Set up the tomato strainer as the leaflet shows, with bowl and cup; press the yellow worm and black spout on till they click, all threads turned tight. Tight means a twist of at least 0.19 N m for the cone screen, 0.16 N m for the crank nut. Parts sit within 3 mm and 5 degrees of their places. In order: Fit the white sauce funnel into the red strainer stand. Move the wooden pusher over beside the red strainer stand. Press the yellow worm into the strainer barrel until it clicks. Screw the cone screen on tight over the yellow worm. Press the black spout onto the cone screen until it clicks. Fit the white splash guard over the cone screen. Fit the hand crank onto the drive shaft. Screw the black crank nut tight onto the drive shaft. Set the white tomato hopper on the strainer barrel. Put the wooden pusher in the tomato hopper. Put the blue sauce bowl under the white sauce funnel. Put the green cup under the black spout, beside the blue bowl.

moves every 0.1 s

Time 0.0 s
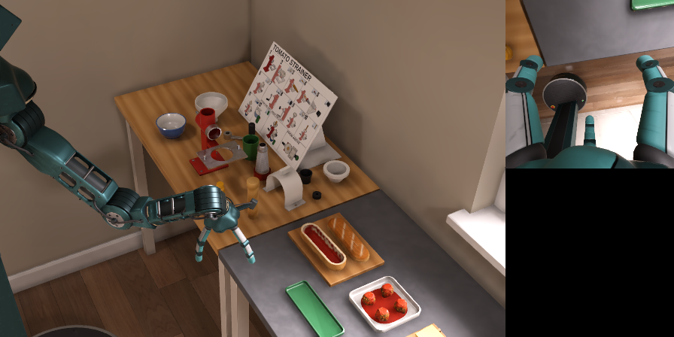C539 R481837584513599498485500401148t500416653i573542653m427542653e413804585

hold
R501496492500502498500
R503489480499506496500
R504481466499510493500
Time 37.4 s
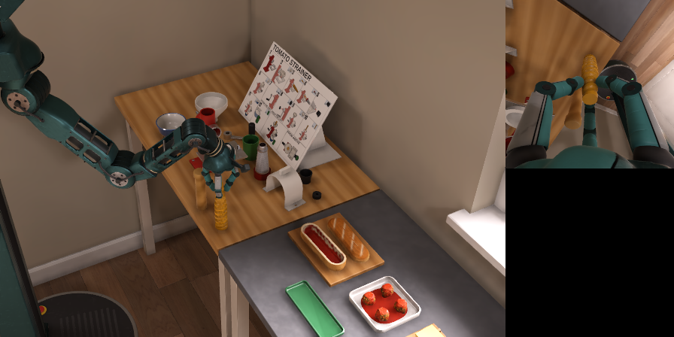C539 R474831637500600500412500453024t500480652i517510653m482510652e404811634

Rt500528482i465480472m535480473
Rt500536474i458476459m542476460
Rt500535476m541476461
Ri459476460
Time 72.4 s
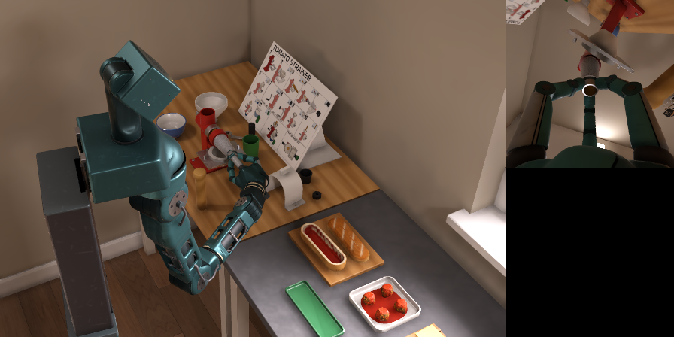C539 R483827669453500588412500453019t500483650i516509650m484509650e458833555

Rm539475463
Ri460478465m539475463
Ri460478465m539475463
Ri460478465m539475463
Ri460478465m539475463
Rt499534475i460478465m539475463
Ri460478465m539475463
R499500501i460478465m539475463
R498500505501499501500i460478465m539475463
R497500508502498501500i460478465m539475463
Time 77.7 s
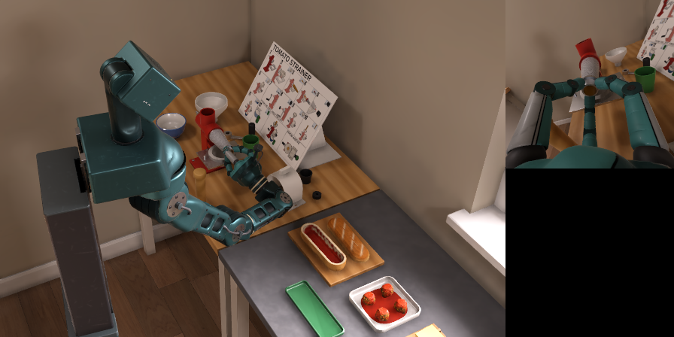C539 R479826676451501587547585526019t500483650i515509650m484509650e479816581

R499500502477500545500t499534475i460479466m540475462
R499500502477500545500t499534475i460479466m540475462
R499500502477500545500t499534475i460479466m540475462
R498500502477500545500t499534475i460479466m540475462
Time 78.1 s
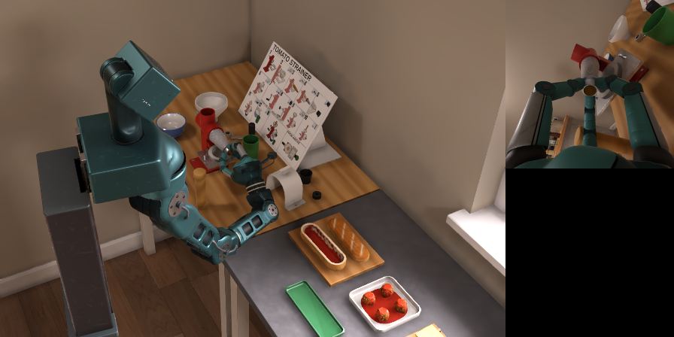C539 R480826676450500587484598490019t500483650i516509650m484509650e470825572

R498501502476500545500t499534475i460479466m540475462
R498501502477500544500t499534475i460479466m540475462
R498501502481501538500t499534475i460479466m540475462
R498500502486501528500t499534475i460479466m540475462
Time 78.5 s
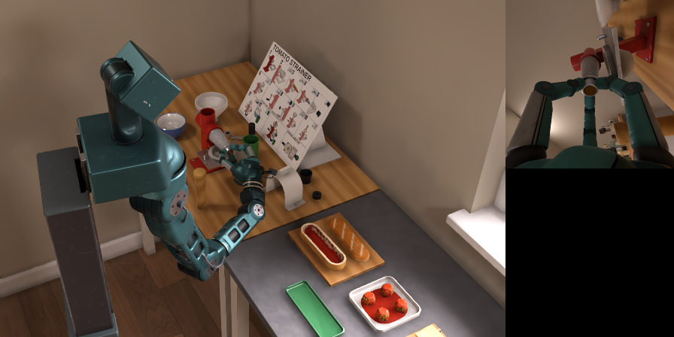C539 R480827676450499587432562461019t500483650i516509650m484509650e462830563

R499500502492501515500t499534475i460479466m540475462
Rt499534475i460479466m540475462
R499500502500500501500t499534475i460479466m540475462
Rt499534475i460479466m540475462
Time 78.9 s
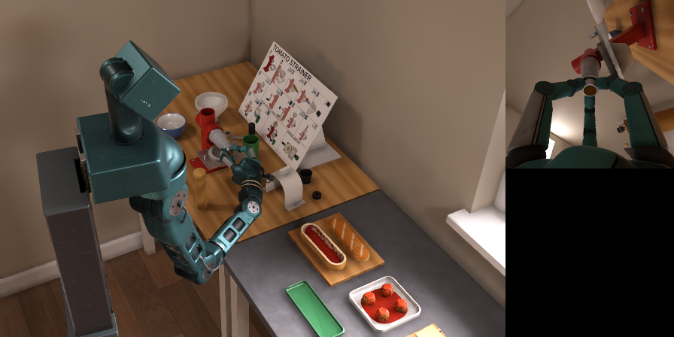C539 R480827676451499587424550458019t500483650i516509650m484509650e461831562

Rt499534475i460479466m540475462
Rt499534475i460479466m540475462
Rt499534475i460479466m540475462
Rt499534475i460479466m540475462
Rt499534475i460479466m540475461
Rt499534475i460479466m540475461
Rt499524486i471485481m529482478
Rt500506497i492496497m508495496
Rt500499500i500500501m500500501
Rt500499500i501501500m499500500
Rt500499500i501501500m499501500
Rt500498499i502501500m499501499
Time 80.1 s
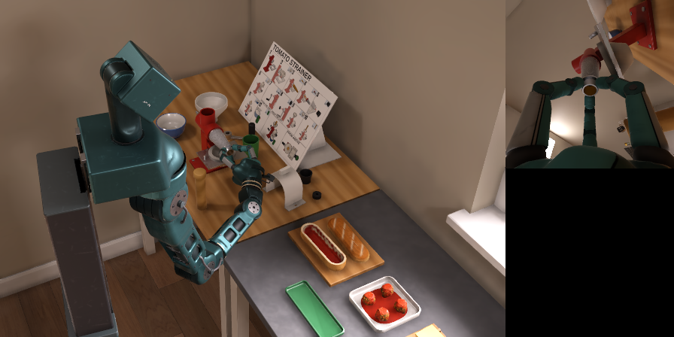C539 R480827676451499587424550458024t500480651i517510650m482511651e461831562

Rt500495500i505503501m496502500
Rt500492501i508504502m494503501
Rt500494502i509505503
hold
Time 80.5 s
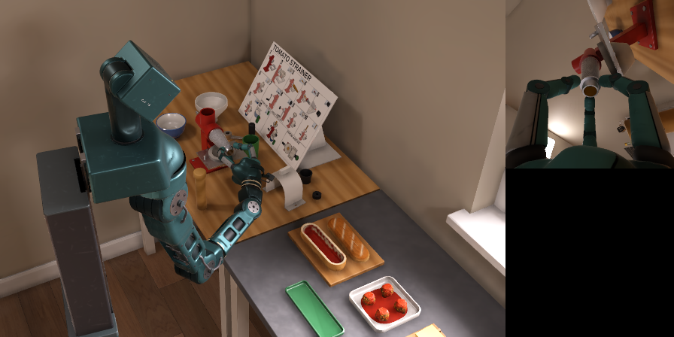C539 R479827677451499587424550458037t500473651i523513652m477513652e461831562

R500500500501500497500i502501501
R500500499506500488500t500499500
R500500499512500477500
R501500499518500467500
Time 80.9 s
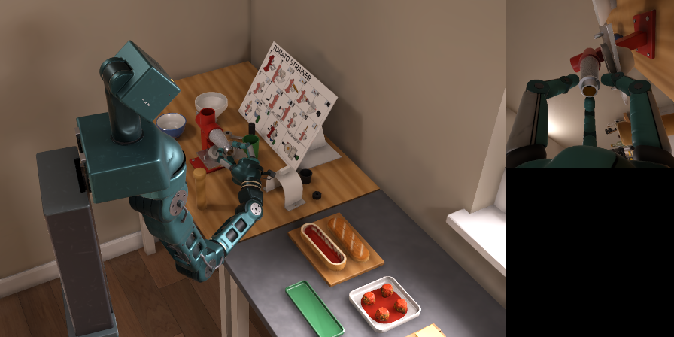C539 R479827676450499587435566463040t500472652i525515653m476514652e462830564

R501500499521501460500
R502500498523501457500
R501500498523500457500i499500500
R501500498523500456500
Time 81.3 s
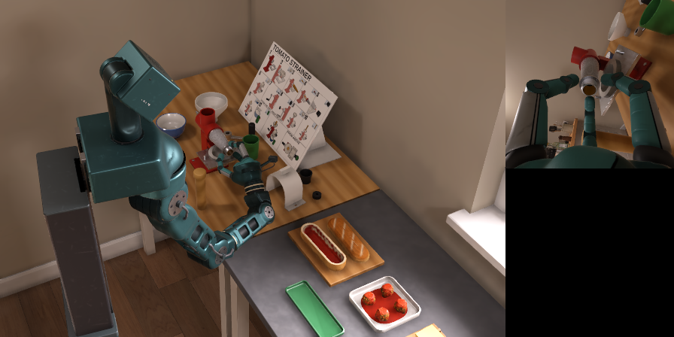C539 R480827676451499587488599494040t500472652i525514653m476514652e470825572

R500500498522500456500
R500500499522500456500
R500500500522499457500
R500499500522499457500
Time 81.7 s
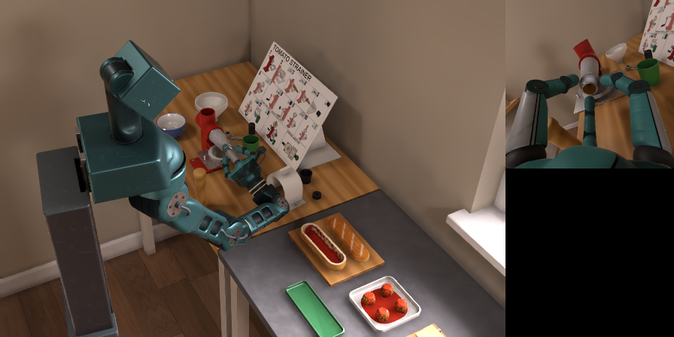C539 R480827675452500588550582528040t500472652i525514653m476514652e480816581

R500499500522499456500
R500500500522499456500
R500500500522500457500
R500499500522500457500
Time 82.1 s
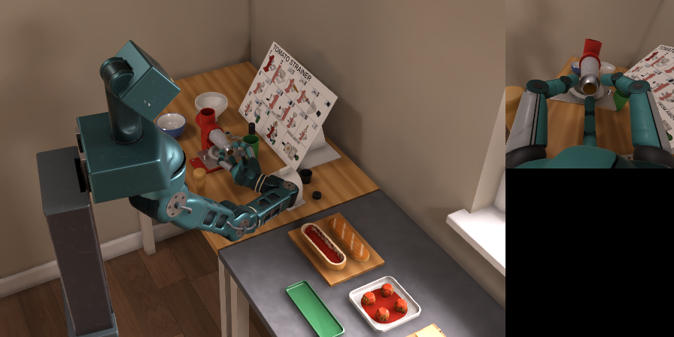C539 R480827675452500588585521547040t500472652i525514653m476514652e483813583

R500499499522500456500
R500500500522500456500
R500500500522500457500
R500500500522499457500
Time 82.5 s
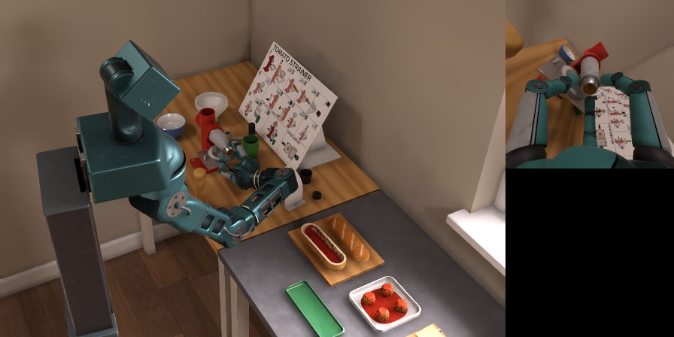C539 R480827675452500588575449542040t500472652i525514653m476514652e480817580

R500500500522500457500
R500500500523500457500
R499500500523500457500
R499500500522500457500
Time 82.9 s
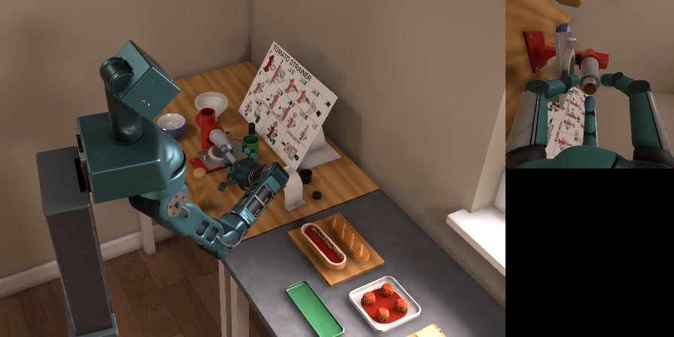C539 R480827675451500587525404514040t500472652i525514653m476514652e474822575

R500500500522501457500
R500500500522500457500
R500500499522500458500
R500500499521500461500
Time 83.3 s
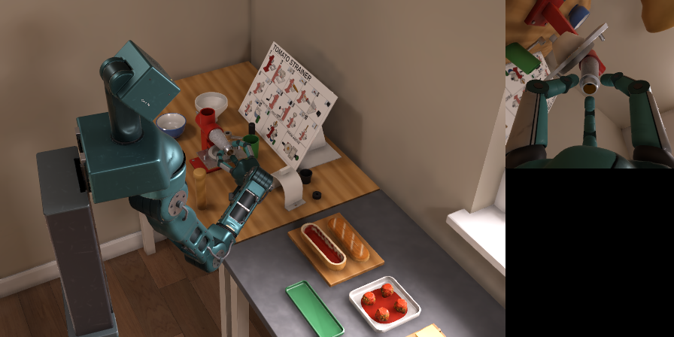C539 R480827675451501587462410479040t500472652i525514653m476514652e466828568

R499500500517501469500
R500500500509501483500
hold
hold
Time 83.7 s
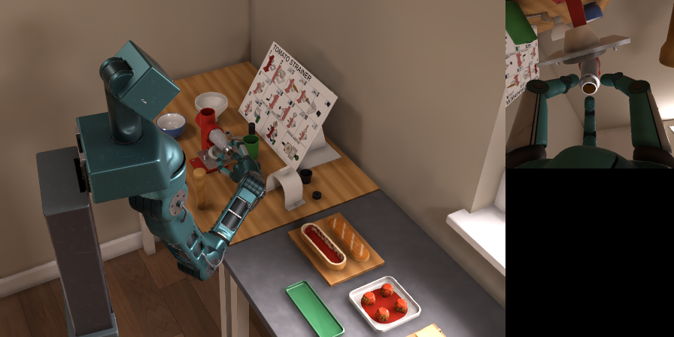C539 R480827675452501588438430466040t500472652i525514653m476514652e463830564

hold
hold
Ri499499500
Rt500506501i494497500m505497501
Rt500511501i490494500m509495501
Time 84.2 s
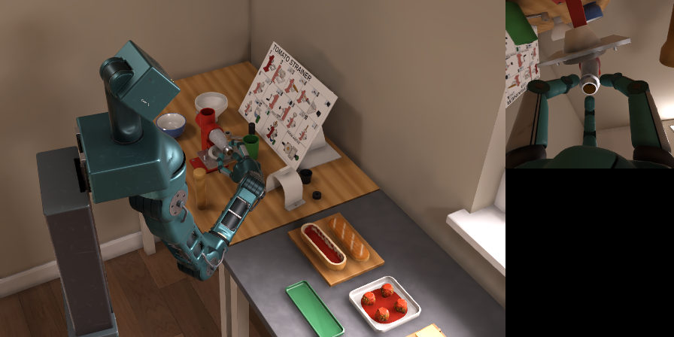C539 R480827675452500588438429466035t500474653i522513653m477513653e463830564

Rt500504500i497498499m503498500
Rt500513494i482490491m517490491
Rt500525485i469482478m531482478
Rt500527485i466481476m533481476
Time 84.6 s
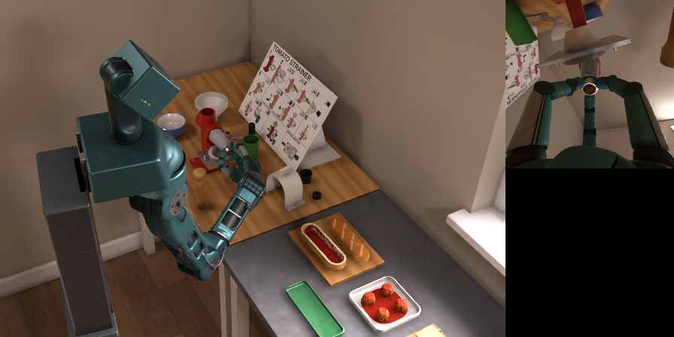C539 R479827675452500588438429466020t500481651i516509651m484509651e463830564

R500500499495500510500t500530482i463479470m536479471
R500500499488500524500t500534478i460477464m539477465
R500500499482500536500t500535475i458476460m541476461
R501500499478500542500
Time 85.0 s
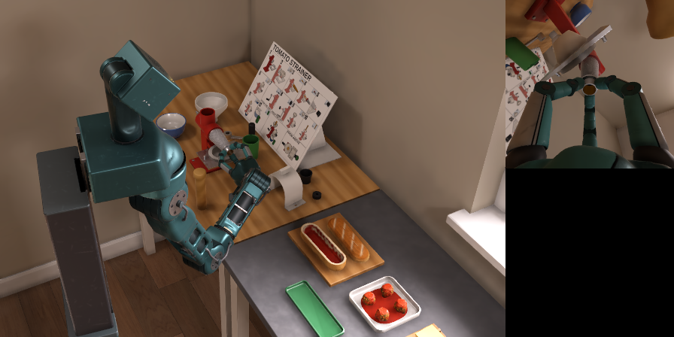C539 R479827675452500588472405484019t500482651i515509651m484509651e466828568

R501500499476500544500
R501500499476499545500t500535476
R501500499477499546500
R501500499476500546500
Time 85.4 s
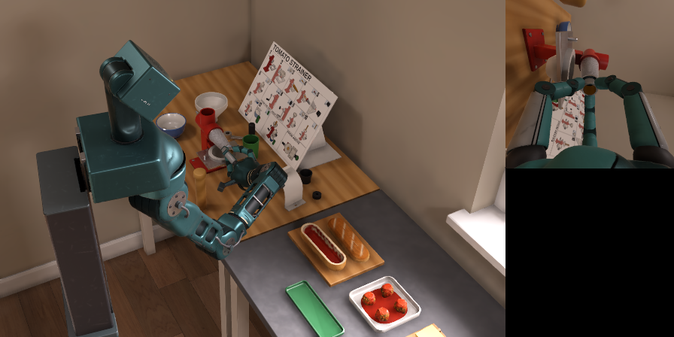C539 R479827676452500588538410521019t500482651i515509651m484509651e474822575

R500500499476500545500
R500500499476499545500
R500500499477499545500
R500500499477500546500
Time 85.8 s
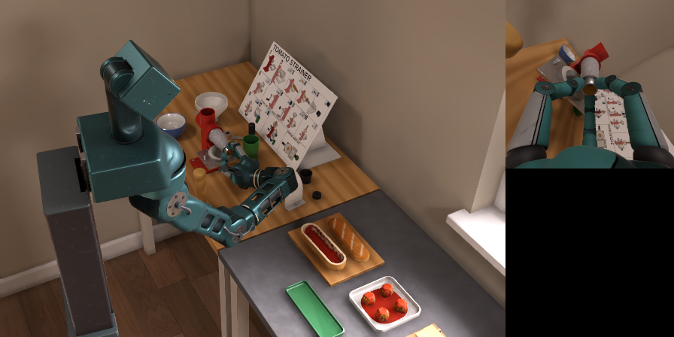C539 R479827676451500587582466546019t500482651i515509651m484509651e481816581

R500500499476500546500
R500500499476500545500
R500500499476500545500
R500501499477500545500
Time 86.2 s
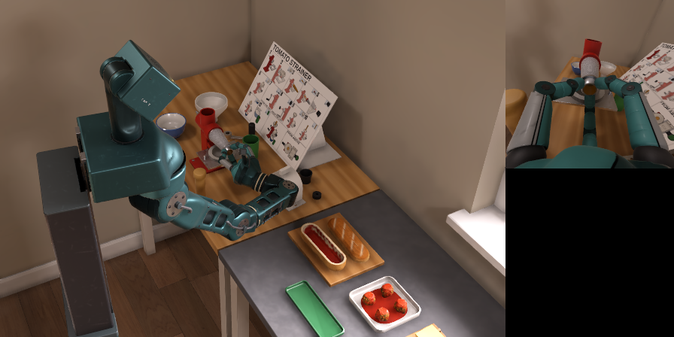C539 R479827676451501587579542544019t500482651i515509651m484509651e483812584

R500501499477501545500
R500500499476501546500
R500500499476500546500
R500501499477500546500
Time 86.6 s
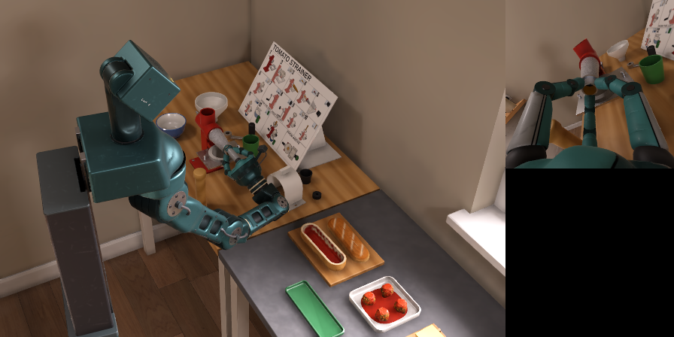C539 R479827676451500587532593518019t500482651i515509651m484509651e478817580

R500501498476501546500
R500500498476501546500
R499500498476501547500
R499500498475501547500
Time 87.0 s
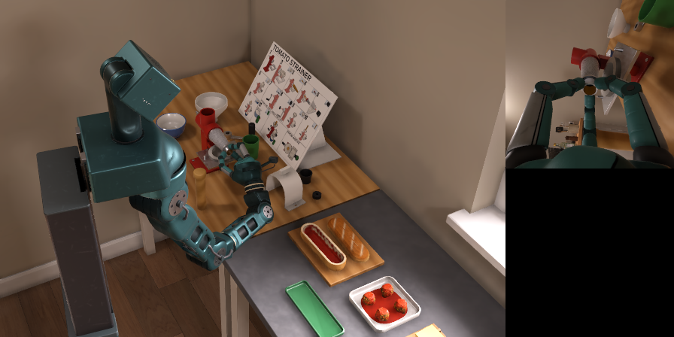C539 R480827676451500587466592481020t500483651i515509651m484509651e468826570

R499501498476501545500
R497502498478500542500t500531479i458476459
R497501498481501536500m543475458
R498501498483501530500
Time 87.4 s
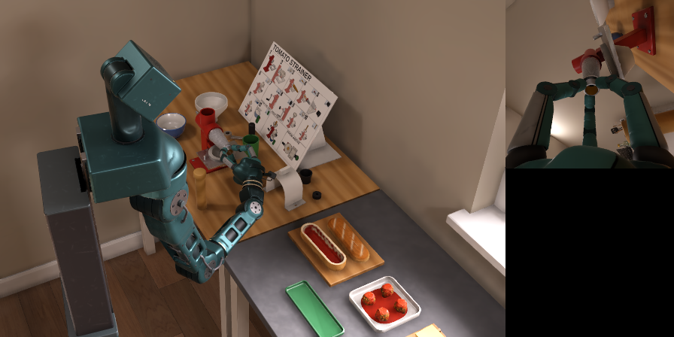C539 R480826676451500587425551458019t500486650i516509651m483510652e462830562

R497502498487501524500t500529480i457476459m542476461
R496501498490501519500t500527482i458477461m542476462
R495500498493500513500t500524484i459478461
Rt500521487i462480465m546475456
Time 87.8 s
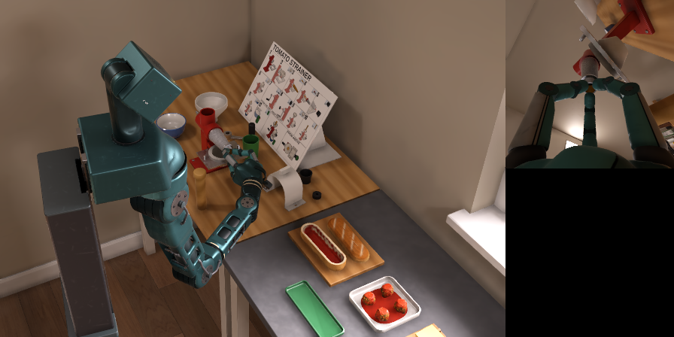C539 R481827675452500588416527453013t500489649i512507650m484509651e460832559

Rt500525482i464479467m539478466
R495498504500500501500t500524483i465480468m538478467
Rt500523484i466480470m537479469
Rt500522485i467481471m536479470
R495498504
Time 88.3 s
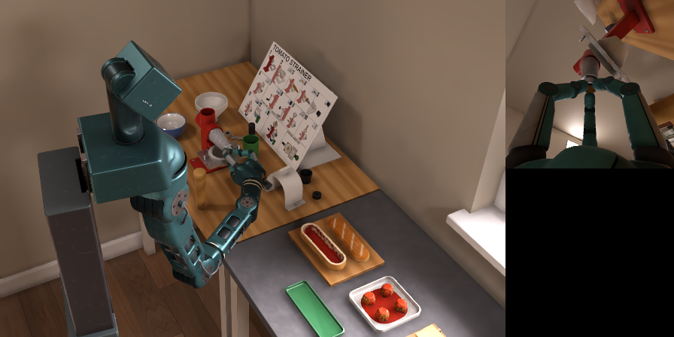C539 R481827675452500587416527453013t500489648i512507650m484509651e460832559

Rt500521485i467481472m535480471
hold
Rt500517488i472484477m531482476
Rt500503497i487493491m516491490
Rt500488503i506503501m497501500
Rt500483504i512507502m491505501
Rt500481505i514508504m489506503
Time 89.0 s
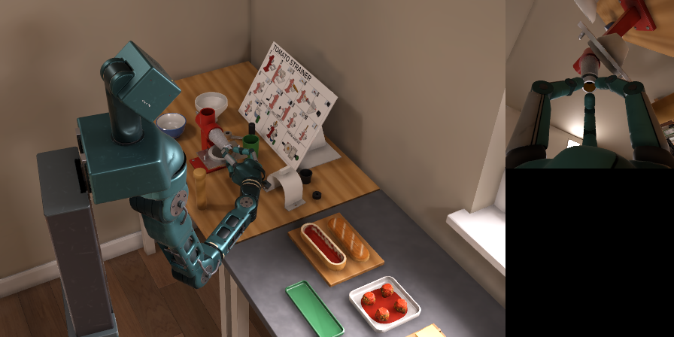C539 R479826675451499587416526453028t500477651i519511651m481511651e460832559

Rt500485503i513508503
Rt500496501i506503501m497502501
R502500499t500502500i501500500
Ri498499500
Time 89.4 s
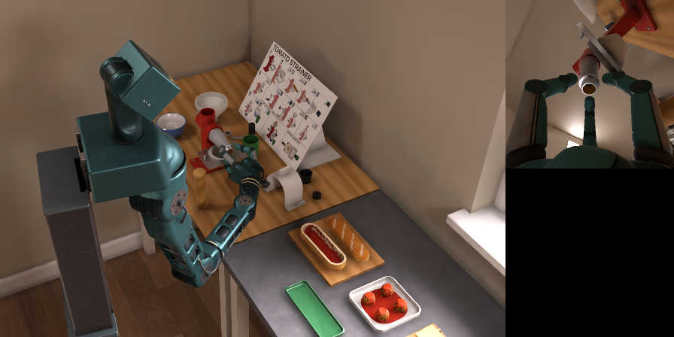C539 R479827676451500587416526453043t500470653i527515653m475514653e459831560

hold
Ri498499500
hold
hold
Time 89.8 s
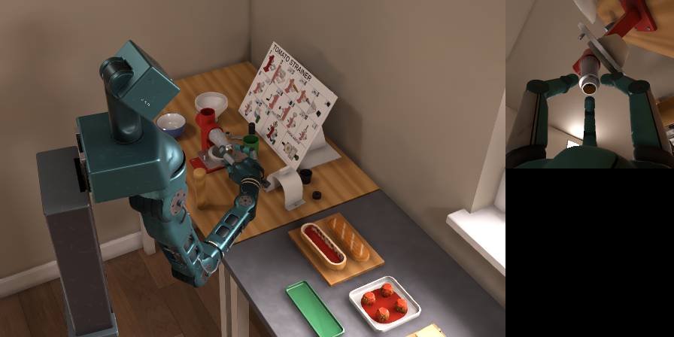C539 R479827676451500587416526453041t500471653i525514653m475514653e460831560

hold
R505500489
R512500479500500499500
R521498473499500494500
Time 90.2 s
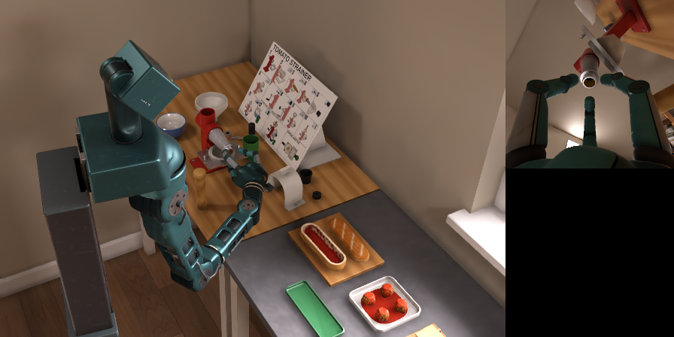C539 R483827670452501588416527453041t500471653i524514653m475514653e459832557

R529494470498500488500
R540490468495499480500
R548486467491498472500
R552483467487499469500
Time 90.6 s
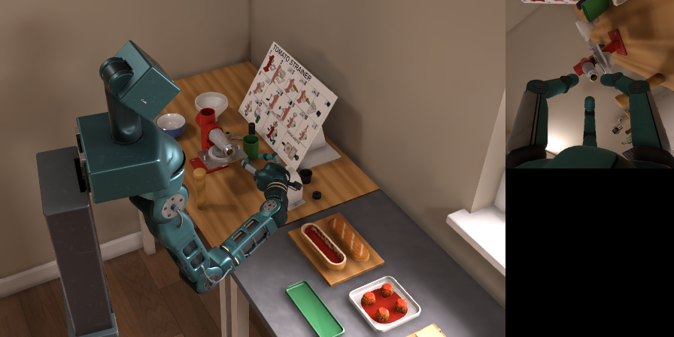C539 R502823656455525586430550449041t500471653i524514653m475514653e465832555

R551481468485500469500
R549478469483500471500
R548477469480501472500
R547476468478503473500
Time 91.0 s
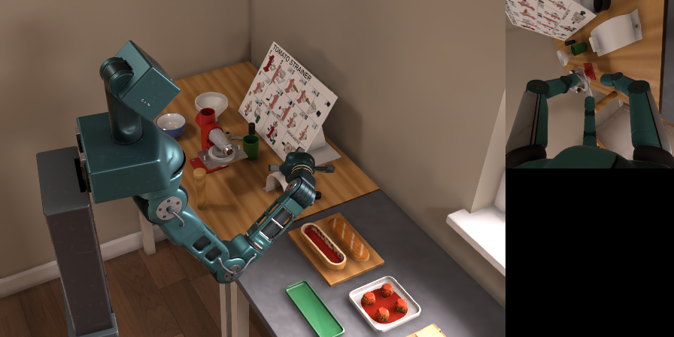C539 R525814642477563574455560434041t500471653i524514653m475514653e481826559

R545474468477505474500
R543473468476506475500
R542473469476507476500
R539474469477507477500
